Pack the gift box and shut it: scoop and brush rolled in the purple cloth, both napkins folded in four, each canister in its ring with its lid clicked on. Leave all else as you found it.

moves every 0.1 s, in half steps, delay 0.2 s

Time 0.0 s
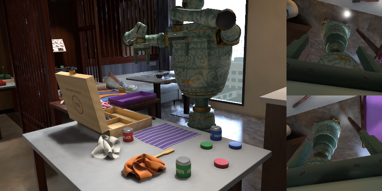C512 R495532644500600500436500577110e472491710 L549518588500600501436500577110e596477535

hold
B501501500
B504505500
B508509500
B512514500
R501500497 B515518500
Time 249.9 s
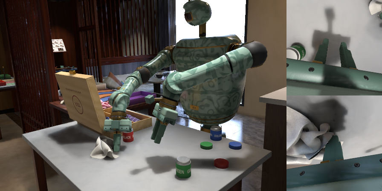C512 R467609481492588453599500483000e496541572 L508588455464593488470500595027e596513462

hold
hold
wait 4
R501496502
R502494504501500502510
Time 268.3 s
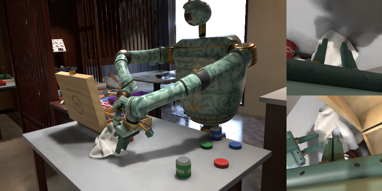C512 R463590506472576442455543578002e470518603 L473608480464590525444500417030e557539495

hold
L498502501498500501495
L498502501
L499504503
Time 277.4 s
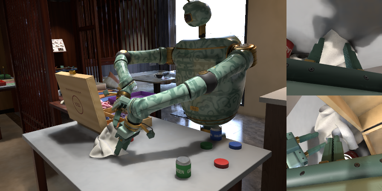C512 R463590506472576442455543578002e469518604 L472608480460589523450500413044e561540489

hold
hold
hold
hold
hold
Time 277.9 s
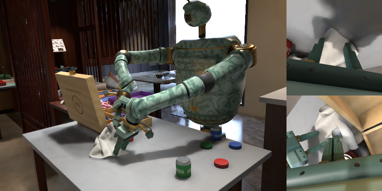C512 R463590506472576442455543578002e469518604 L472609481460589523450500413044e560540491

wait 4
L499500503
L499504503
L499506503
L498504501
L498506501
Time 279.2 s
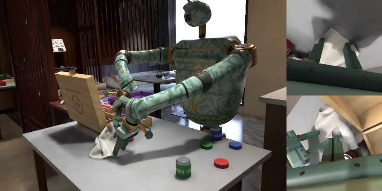C512 R463590506472576442455543578002e469518604 L471609481460588523450500413044e558541493

hold
L499506503502500499500
hold
hold
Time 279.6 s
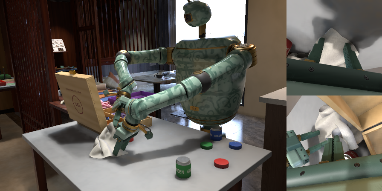C512 R463590506472576442455543578002e469518604 L471609481460588524451501413044e557541494

L501506502499500498492
hold
hold
L503506501500500500503
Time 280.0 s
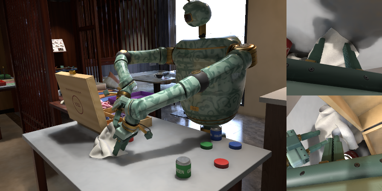C512 R463590506472576442455543578002e469518604 L471609481460588525450502413036e556541497

L501506502500500500497
hold
hold
L503506501
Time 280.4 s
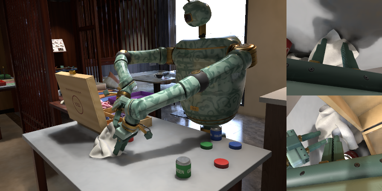C512 R463590506472576442455543578002e469518604 L470609481460588524450502413033e555541497

L503506501500500500494
hold
L503508501500500500495
hold
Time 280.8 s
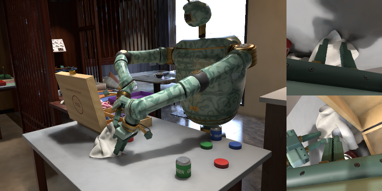C512 R463590506472576442455543578002e469518604 L470609481460588524450501413028e556541497

L501508502499500498495
hold
L503506501500500500495
hold
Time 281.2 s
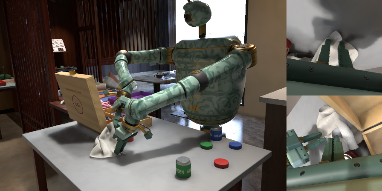C512 R463590506472576442455543578002e469518604 L470609481460588524450501413018e555541498

L503508501500500500496
hold
L504508503501500497497
hold
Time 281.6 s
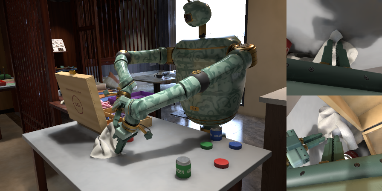C512 R463590506472576442455543578002e469518604 L470609481459588524450501413010e556541496

L503508501499500498495
hold
hold
hold
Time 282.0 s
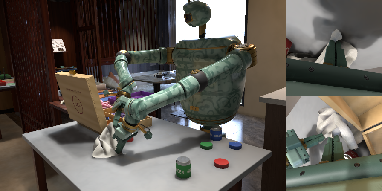C512 R463590506472576442455543578002e469518604 L470609481460588524450501413002e555541498

L503506501
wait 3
R501496497503494505500 L505500497500498500500
R503492492507488510500 L512492492
R507488488509484515500 L518480487499498503500
R509482487511480519500 L521470484497498504500
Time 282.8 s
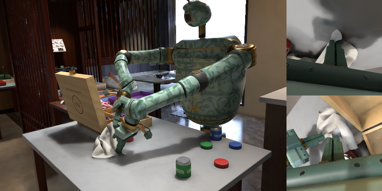C512 R463589506472576442453542577002e469518603 L471609481460589524451501413002e556541496

R510482484514476520500 L524464485497498504500
R509482482514476520500 L524464485
R511480482514476520500 L525464482499498503500
R516476482516476519500 L527460478497498504500
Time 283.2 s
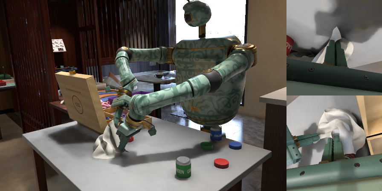C512 R464586503470577444437529572002e472513598 L474604478458588521452498412002e566538483

R519474480516476519500 L530458475497498504500
R521472479516476519500 L534456473496496502500
R520472477515476517500 L536456472496496502500
R520470477515476517500 L536452472497498504500
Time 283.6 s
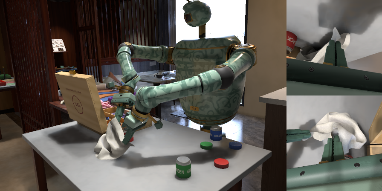C512 R467582498469579447422511562002e476506592 L480595473455587519454495412002e574533474

R525470477517476517500 L536454472497498504500
R525468477517476517500 L536454472497496504500
R523468478515476517500 L536452472497496504500
R524466480515476517500 L535452477496496502500
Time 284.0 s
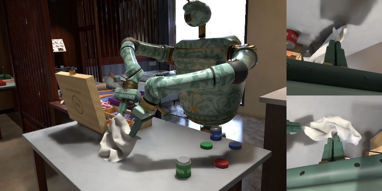C512 R471577494468580450413496549002e481500586 L487587467453587515456492411002e584528467

R525464482517474517500 L535450479496496502500
R525464486517474517500 L534450482497496504500
R524462489517476517500 L532448487497496504500
R524460491517476518500 L532448492496496502500
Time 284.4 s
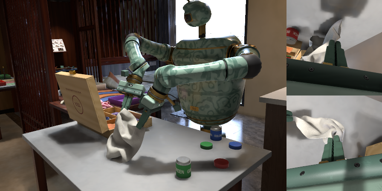C512 R476569489466582454407478528002e487495580 L495575461451586511459488410002e594522463

R525458493517476518500 L532448494498496501500
R526458494517478517500 L532450492499496503500
R522466496513482514500e535466490 L526458494499496503500
R515474500505488511500e536462492 L518468496498498501500
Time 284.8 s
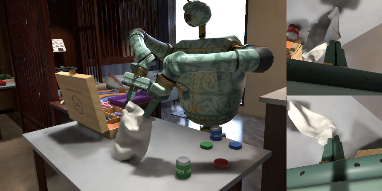C512 R481560486463583458407463507002e494490577 L502564459448585507462485409002e602517460

R505484502501496506500e523474498 L509482500
hold
hold
L500500500
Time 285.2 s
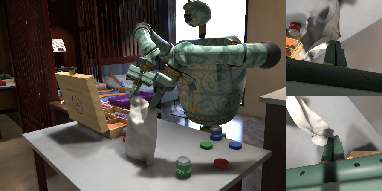C512 R485554486460582459411455497002e500483576 L506557458447585506464484408002e607514459

hold
R503498501500498500500
hold
R500500500
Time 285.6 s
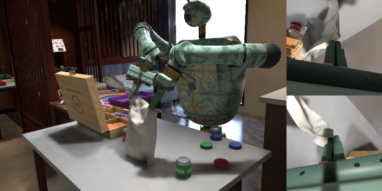C512 R485554486460582459410456497002e500483575 L506557458447585506464484408002e606514459

hold
hold
R501498502
hold
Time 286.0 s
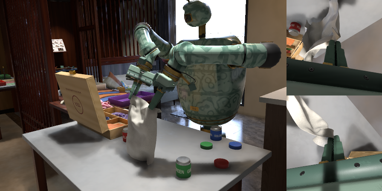C512 R485555486461583459410456496002e500483576 L506557458447585506464484408002e606514459

hold
hold
hold
hold
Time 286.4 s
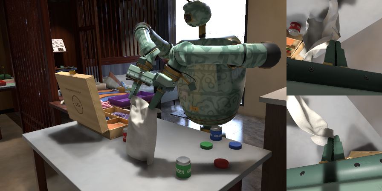C512 R485554486461582459410456496002e500483576 L506557458447585506464484408002e606514459

hold
hold
hold
hold
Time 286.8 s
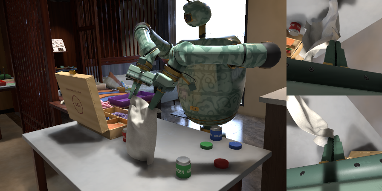C512 R485554486461582459410456496002e500483576 L506557458447585506464484408002e606514459

hold
hold
hold
hold
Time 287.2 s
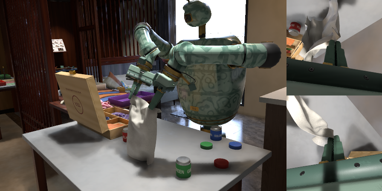C512 R485554486461582459410456496002e500483576 L506557458447585506464484408002e606514459

hold
hold
hold
hold
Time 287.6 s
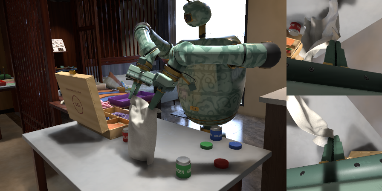C512 R485554486461582459410456496002e500483576 L506557458447585506464484408002e606514459

hold
hold
hold
hold
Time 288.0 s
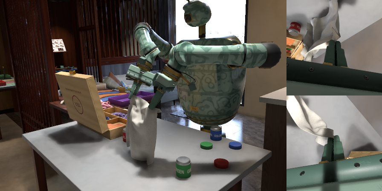C512 R485554486461582459410456496002e500483576 L506557458447585506464484408002e606514459

hold
hold
hold
hold
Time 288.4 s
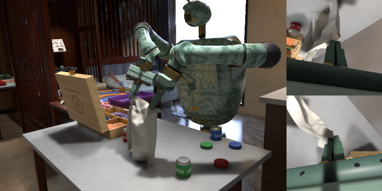C512 R485554486461582459410456496002e500483576 L506557458447585506464484408002e606514459

hold
hold
hold
hold
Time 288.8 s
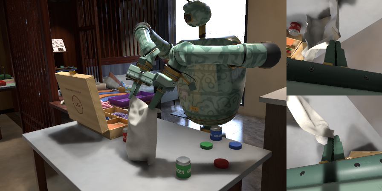C512 R485554486461582459410456496002e500483576 L506557458447585506464484408002e606514459

hold
hold
hold
hold
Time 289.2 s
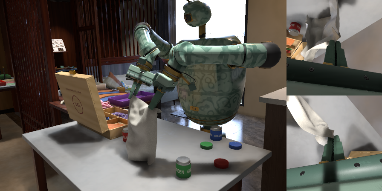C512 R485554486461582459410456496002e500483576 L506557458447585506464484408002e606514459

hold
hold
hold
hold
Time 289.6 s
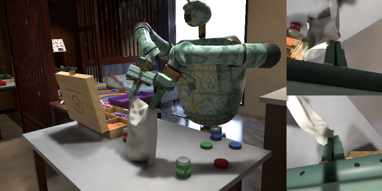C512 R485554486461582459410456496002e500483576 L506557458447585506464484408002e606514459

hold
hold
hold
R504492500502500504500 L504488500499498503500
R507482501502502508500 L509476500
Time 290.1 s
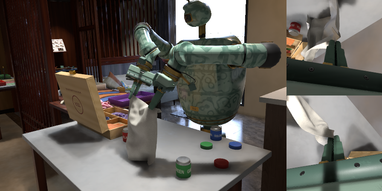C512 R485554486461582459410456496002e500483576 L506557458447585506464484408002e606514459

R514470502498504514500 L516464501499496503500
R516464506494504520500 L520456504499496503500
R518464509498498525500 L523460507497496504500
R519472513504492527500e533472500 L525468510498496505500
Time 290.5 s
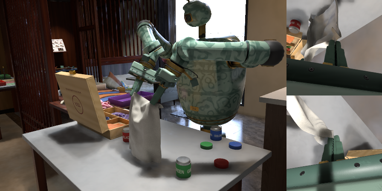C512 R486550486454579459414449498002e503480575 L508552458446584504466483407002e609513459

R520482515510488526500e522482501 L526480512498496505500
R520488515514486525500e520486500 L525486515498496505500
R518492516515484522500e522484501 L523490516497496504500
R518494516515482522500 L523492516497496504500
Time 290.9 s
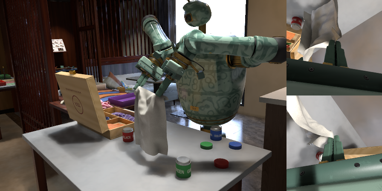C512 R491545489443571459425434491002e510474575 L513546460443582501470480407002e615510459

R518494516515482522500 L523494516498496505500
R518494516514484520500e521486501 L522494514498496505500
R515494513512488516500 L518494511497496504500
R511496508508490512500 L513494509
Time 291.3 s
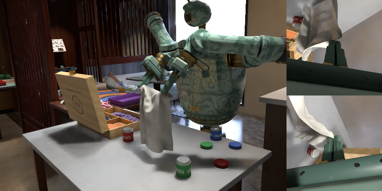C512 R494544492437565458439425474002e515471575 L518545463440580497474477406002e621510459

R504496505503494507500 L507498506500498500500
hold
R501500502 L501500502
hold
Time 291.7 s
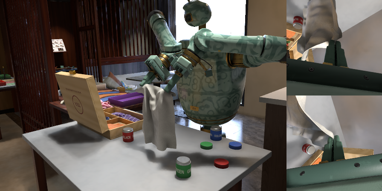C512 R496543493435562457447422467002e518469576 L520544464439579495476476406002e625510459

hold
hold
hold
hold
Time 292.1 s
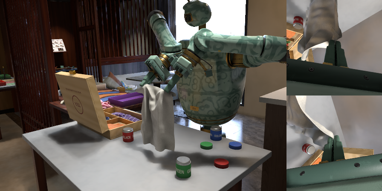C512 R496543493435562457447422467002e518469576 L520544464439579495476476406002e625511459

hold
hold
hold
hold
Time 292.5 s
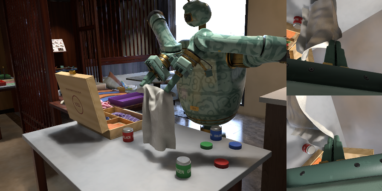C512 R496543493435562457447422467002e518469575 L520544464439579495476476406002e625511459

hold
hold
hold
hold
